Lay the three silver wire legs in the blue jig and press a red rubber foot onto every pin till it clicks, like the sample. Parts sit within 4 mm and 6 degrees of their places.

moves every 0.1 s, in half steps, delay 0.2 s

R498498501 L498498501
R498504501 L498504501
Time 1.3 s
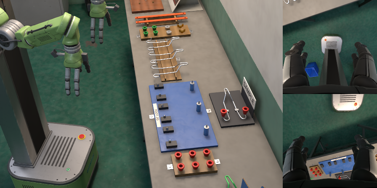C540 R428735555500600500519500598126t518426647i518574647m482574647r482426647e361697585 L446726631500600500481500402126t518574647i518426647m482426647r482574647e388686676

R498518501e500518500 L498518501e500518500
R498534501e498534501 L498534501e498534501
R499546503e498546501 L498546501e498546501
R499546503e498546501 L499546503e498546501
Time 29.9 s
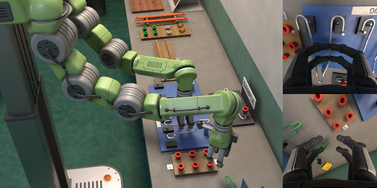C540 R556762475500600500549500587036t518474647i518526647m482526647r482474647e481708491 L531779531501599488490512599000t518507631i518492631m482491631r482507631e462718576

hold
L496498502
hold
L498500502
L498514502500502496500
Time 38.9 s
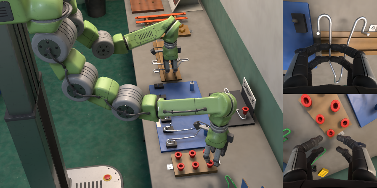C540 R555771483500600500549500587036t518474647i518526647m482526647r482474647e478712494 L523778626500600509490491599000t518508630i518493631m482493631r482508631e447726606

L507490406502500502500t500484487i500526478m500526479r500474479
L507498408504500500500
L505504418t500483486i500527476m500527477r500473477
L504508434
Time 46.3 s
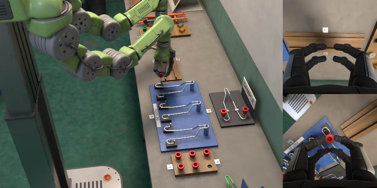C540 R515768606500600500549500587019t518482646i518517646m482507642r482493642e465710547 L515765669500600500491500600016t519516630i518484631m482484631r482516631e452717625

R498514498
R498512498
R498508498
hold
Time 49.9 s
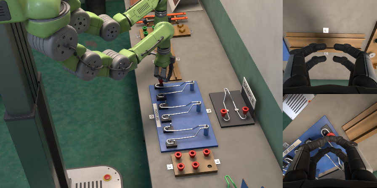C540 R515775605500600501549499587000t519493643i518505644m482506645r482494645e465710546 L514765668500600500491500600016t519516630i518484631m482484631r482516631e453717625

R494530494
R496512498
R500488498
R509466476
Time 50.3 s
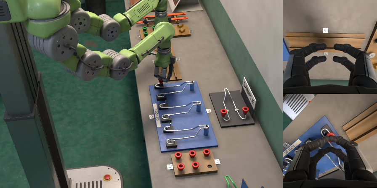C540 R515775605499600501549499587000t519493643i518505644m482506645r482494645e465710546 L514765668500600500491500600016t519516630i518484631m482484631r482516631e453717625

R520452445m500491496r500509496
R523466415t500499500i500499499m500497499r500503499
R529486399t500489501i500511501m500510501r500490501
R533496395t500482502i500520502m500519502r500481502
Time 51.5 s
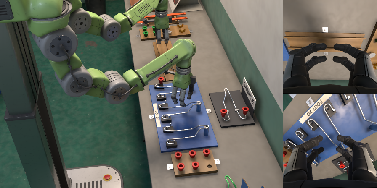C540 R533767556500600500549500587036t519474647i518526647m482526647r482474647e465719521 L515765669500600500491500600016t519516630i518484631m482484631r482516631e453717625

R535498401
R535500401
R533500399
R533498399
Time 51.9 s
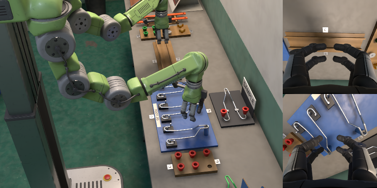C540 R541767534500600500549500587036t519474647i518526647m482526647r482474647e467718513 L515765669500600500491500600016t519516630i518484631m482484631r482516631e453717625

R533498401
R531500411
R524504423
R518508437
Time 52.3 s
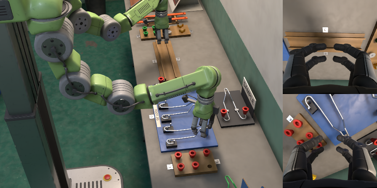C540 R549767512500600500549500587036t519474647i518526647m482526647r482474647e472716506 L515765669500600500491500600016t519516630i518484631m482484631r482516631e453717625

R514514452
R507518474
R502516492
R498510500
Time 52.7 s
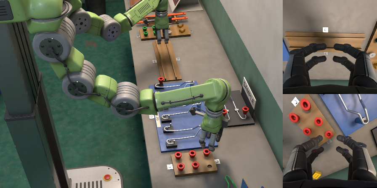C540 R554770497500600500549500587036t519474647i518526647m482526647r482474647e477715500 L515765669500600500491500600016t519516630i518484631m482484631r482516631e453717625

R496506500
hold
hold
R498500500
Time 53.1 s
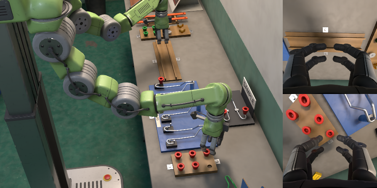C540 R554773497500600500549500587036t519474647i518526647m482526647r482474647e477715500 L515765669500600500491500600016t519516630i518484631m482484631r482516631e453717625

hold
R498500500
R498512500
R500526500
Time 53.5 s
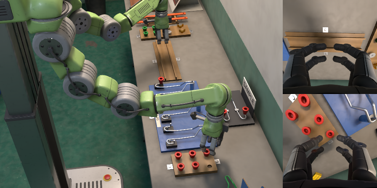C540 R554773497500600500549500587036t519474647i518526647m482526647r482474647e477715500 L515765669500600500491500600016t519516630i518484631m482484631r482516631e453717625

R500532498
R498530498
R498522500
R498514500t500503500i500497500m500497500r500503500
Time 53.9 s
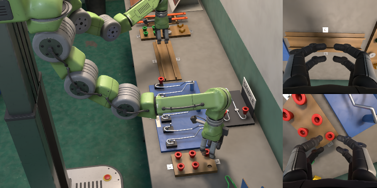C540 R554779497500600500549500587036t519474647i518526647m482526647r482474647e477716500 L515765669500600500491500600016t519516630i518484631m482484631r482516631e453717625

R498508498t500509500i500492500m500492500r500508500
Rt500512500i500488500m500488500r500512500
R498500500t500502499i500498499m500498499r500502499
Rt500504498i500493498m500494498r500506498
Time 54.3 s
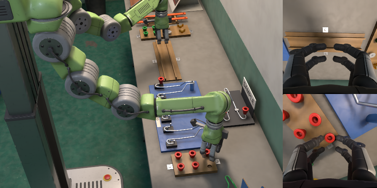C540 R554782497500600500549500587024t519481647i518521647m482520647r482480647e477717500 L515765669500600500491500600016t519516630i518484631m482484631r482516631e453717625

Rt500507496i500489495m500492496r500508496
R498498498t500509497i500487496m500489496r500511496
R498490498t500510497i500487496m500491497r500509497
R498480500
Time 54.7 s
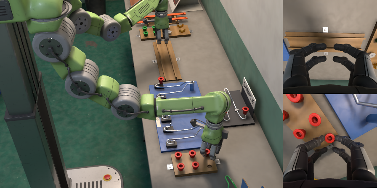C540 R554782497500600500549500587021t519481646i518519646m482511643r482489643e477717500 L515765669500600500491500600016t519516630i518484631m482484631r482516631e453717625

R498468500
R496456500
R494436506
R491420518
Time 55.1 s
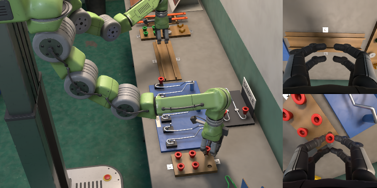C540 R554777497500600500549500587019t519483646i518518646m482507642r482493642e477716500 L515765669500600500491500600016t519516630i518484631m482484631r482516631e453717625

R479428545
R466450573
R461472587
R459486593
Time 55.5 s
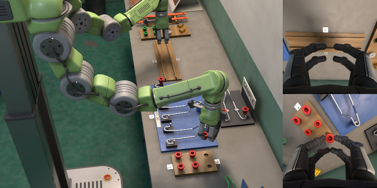C540 R551762504501600500549500587019t519483646i518518646m482507642r482493642e475714502 L515765669500600500491500600016t519516630i518484631m482484631r482516631e453717625

R457494595
R457498593
R457500593e481502531
R457500593e481498531 Le502506500
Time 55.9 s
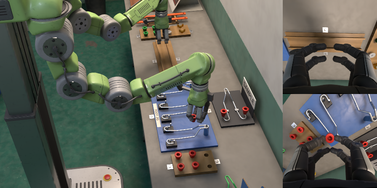C540 R542759525501600499549500587019t519483646i518518646m482507642r482493642e469716510 L515765669500600500491500600016t519516630i518484631m482484631r482516631e453717625

R457498591
R457498591 L498498498
R459498591
R459500591
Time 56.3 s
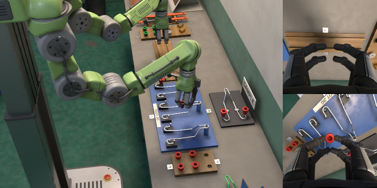C540 R532759549500600499549501587019t519483646i518518646m482507642r482493642e464717518 L515765669500600500491500600016t519516630i518484631m482484631r482516631e453718625

R459500591
R459498589
R462500579
R468504567
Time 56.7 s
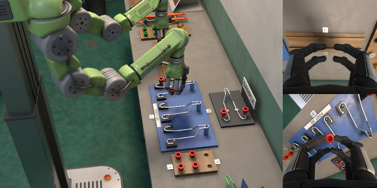C540 R523759570500600499549501587019t519483646i518518646m482507642r482493642e462717527 L515765669500600500491500600016t519516630i518484631m482484631r482516631e453718625

R476512551
R481520537
R489526518
R496524504
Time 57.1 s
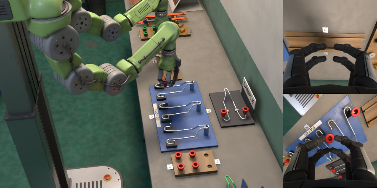C540 R518762581500600499549501587019t519483646i518518646m482507642r482493642e461716531 L515765669500600500491500600016t519516630i518484631m482484631r482516631e453718625

R498514496502500500500
hold
hold
R498498498
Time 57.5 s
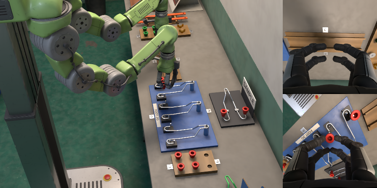C540 R517766583500600500549500587019t519483646i518518646m482507642r482493642e461718532 L515765669500600500491500600016t519516630i518484631m482484631r482516631e453718625

hold
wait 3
R498514496
R500528496
R500528496
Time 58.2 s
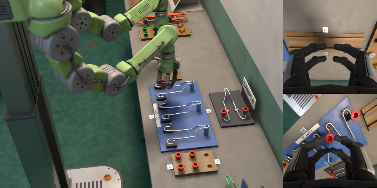C540 R517766583500600500549500587019t519483646i518518646m482507642r482493642e461718532 L515765669500600500491500600016t519516630i518484631m482484631r482516631e453718625

R500524496
R498520496
R498514498
R498508498
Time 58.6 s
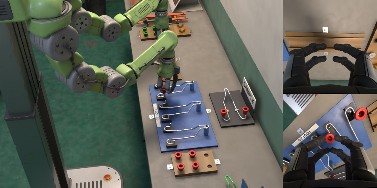C540 R518773582500600500549500587020t519483646i518519646m482507642r482493642e460720531 L515765669500600500491500600016t519516630i518484631m482484631r482516631e453718625

hold
hold
Rt500507498i500488496m500501501r500499501
R498500498t500503499i500494498m500506503r500494503
R498508498
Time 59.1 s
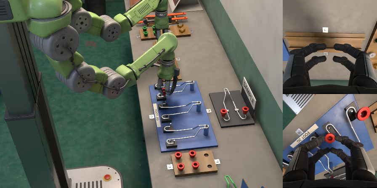C540 R517774583500600500549500587022t519482646i518520646m482507642r482493642e460720531 L515765669500600500491500600016t519516630i518484631m482484631r482516631e453718625

R498516498t500503499i500495499m500504501r500496501
R498512498t500502500i500498500m500498499r500502499
Rt500501500i500501500m500496498r500504498
Rt500499500m500498499r500502499
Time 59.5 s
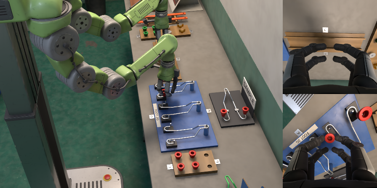C540 R517776583500600500549500587023t519481647i518520647m482512645r482488645e460721531 L515765669500600500491500600016t519516630i518484631m482484631r482516631e453718625

R498500496t500498499i500502499m500500499r500500499
R498494498t500497500i500502500m500502500r500498500
R498490498t500495500i500505500m500508501r500492501
R498486498t500497500i500504500m500511502r500489502
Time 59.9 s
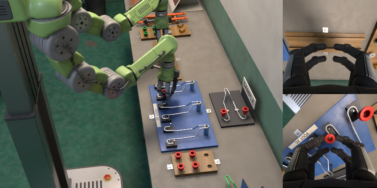C540 R517777583500600500549500587026t519480647i518522647m482510643r482490643e460721531 L515765669500600500491500600016t519516630i518484631m482484631r482516631e453718625

R498480498t500504500i500497500m500503503r500497503
R498480498m500500503r500500503
R500482500m500499502r500501502
R500486500t500506500i500495500m500496500r500504500
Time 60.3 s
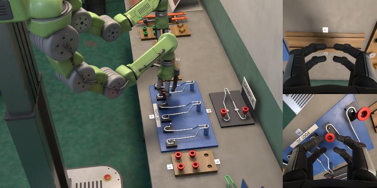C540 R517774583500600500549500587032t519477647i518525646m482518645r482482645e460720531 L515765669500600500491500600016t519516630i518484631m482484631r482516631e453718625

R500488498t500506500i500495500m500494500r500506500
R498494498t500506500i500495500
R498500498t500506500i500495500m500495500r500505500
R498502498i500495500
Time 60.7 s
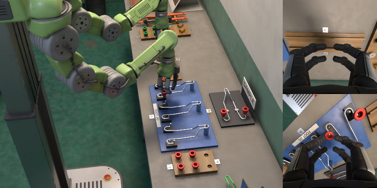C540 R518771583500600500549500587018t519485647i518519647m482514647r482486647e460720532 L515765669500600500491500600016t519516630i518484631m482484631r482516631e453718625

R498502498i500495500
R498504498i500495500
R498504498
R498506498
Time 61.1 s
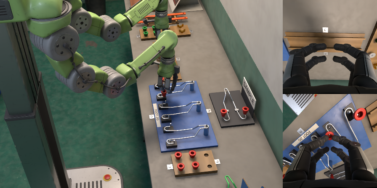C540 R518772583500600500549500587007t519490647i518513647m482510647r482490647e460720532 L515765669500600500491500600016t519516630i518484631m482484631r482516631e453718625

R498510496
R496516494
R494524492
R490534490
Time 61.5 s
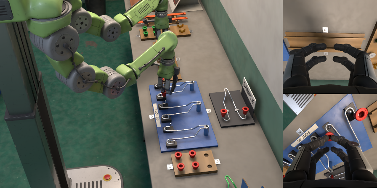C540 R518773583500600500549500587003t519491647i518509646m482509647r482491647e460720531 L515765669500600500491500600016t519516630i518484631m482484631r482516631e453718625

R490542490t500497502
R490540490t500495502i500502502
R490540490t500495503i500503503
Rt500497502i500500501m500496499r500504499
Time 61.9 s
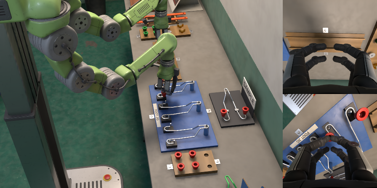C540 R517774583501600502549498587000t518494644i518508645m482509647r482491647e460720531 L514765668500600500491500600016t519516630i518484631m482484631r482516631e453718625

Rt500501500i500495499m500491496r500509496
R490536490
R494516494
R500492492
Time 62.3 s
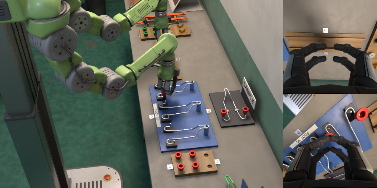C540 R517774583500600502549498587000t518493644i518508644m482507646r482493646e460720531 L514765668500600500491500600016t519516630i518484631m482484631r482516631e453718625

R507470470
R514454444t500502500
R515466415t500497501i500502500m500500499r500500499
R519486399t500488502i500512502m500511501r500489501
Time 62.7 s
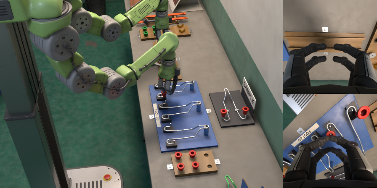C540 R518772580499600500549500587000t518493645i518506645m482506645r482494645e460720530 L515766669499600500491500600016t519516630i518484631m482484631r482516631e453718625

R523498393t500482501i500519501m500519501r500481501
R525500395t500485501i500517502
R525500397m500512501r500488501
R525500397t500497500
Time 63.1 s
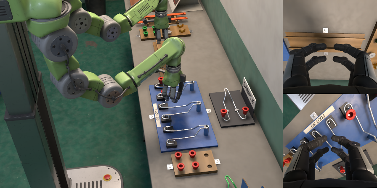C540 R523768557500600501549499587023t518479646i518518646m482518646r482482646e458722518 L514765668500600500491500600016t519516630i518484631m482484631r482516631e453718625

R523500395i500502500
R523500395
R523500395
R523500395
